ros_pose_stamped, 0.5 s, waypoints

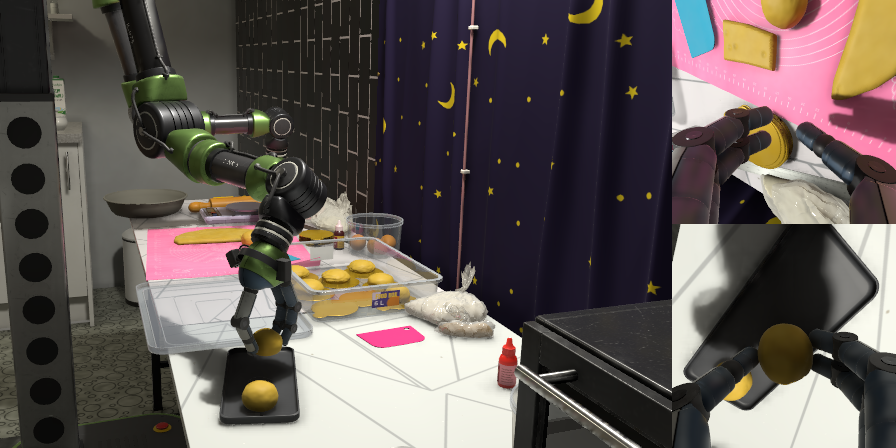R 218 -674 818, 0 0 -100, 86 51 0, 40, tips 0 -29 145, 12 28 146, -12 28 146. L 509 185 835, 1 -46 -89, -3 89 -46, 20, tips 0 19 145, 12 -18 146, -12 -18 146. Base. Camera -53 -1649 1232, 36 91 -22, 93 -36 1
right_pose: {position: {x: 0.2184, y: -0.6743, z: 0.8181}, orientation: {x: 0.495, y: 0.869, z: -0.001, w: 0.001}}
right_gripper: {position: 0.0401}
right_thumb: {thumb_x: 0.0000, thumb_y: -0.0290, thumb_z: 0.1451}
right_index: {index_x: 0.0115, index_y: 0.0284, index_z: 0.1464}
right_middle: {middle_x: -0.0115, middle_y: 0.0280, middle_z: 0.1463}
left_pose: {position: {x: 0.5094, y: 0.1847, z: 0.8351}, orientation: {x: -0.015, y: 0.972, z: -0.234, w: 0.003}}
left_gripper: {position: 0.0196}
left_thumb: {thumb_x: 0.0000, thumb_y: 0.0191, thumb_z: 0.1453}
left_index: {index_x: 0.0115, index_y: -0.0177, index_z: 0.1465}
left_middle: {middle_x: -0.0115, middle_y: -0.0177, middle_z: 0.1465}
base: {forward: 0.0000, left: 0.0000, turn_left: 0.000}

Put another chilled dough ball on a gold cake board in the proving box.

right_pose: {position: {x: 0.3175, y: -0.5710, z: 0.8588}, orientation: {x: 0.335, y: 0.942, z: 0.001, w: 0.001}}
right_gripper: {position: 0.0246}
right_thumb: {thumb_x: 0.0000, thumb_y: -0.0244, thumb_z: 0.1442}
right_index: {index_x: 0.0115, index_y: 0.0255, index_z: 0.1454}
right_middle: {middle_x: -0.0115, middle_y: 0.0244, middle_z: 0.1457}
left_pose: {position: {x: 0.5096, y: 0.1850, z: 0.8349}, orientation: {x: -0.015, y: 0.972, z: -0.235, w: 0.003}}
left_gripper: {position: 0.0204}
left_thumb: {thumb_x: 0.0000, thumb_y: 0.0192, thumb_z: 0.1452}
left_index: {index_x: 0.0115, index_y: -0.0175, index_z: 0.1464}
left_middle: {middle_x: -0.0115, middle_y: -0.0175, middle_z: 0.1464}
base: {forward: -0.0001, left: 0.0000, turn_left: 0.000}
